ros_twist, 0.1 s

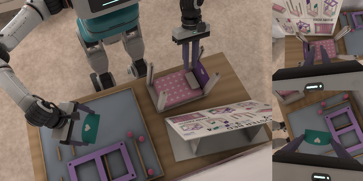R 547 -294 104, 8 35 -93, 84 -53 -12, 118. L 505 176 196, 47 -8 -88, -6 -100 6, 24. Base. Camera 823 -191 963, -37 15 -92, 41 91 -1

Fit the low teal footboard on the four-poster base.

right_twist: {linear: {x: -0.012, y: 0.061, z: 0.092}, angular: {x: 0.45, y: 0.36, z: -0.97}}
right_gripper: {position: 0.108}
left_twist: {linear: {x: -0.019, y: -0.215, z: 0.083}, angular: {x: -0.21, y: -0.24, z: 0.01}}
left_gripper: {position: 0.024}
cmd_vel: {linear: {x: 0.000, y: 0.000}, angular: {z: 0.00}}
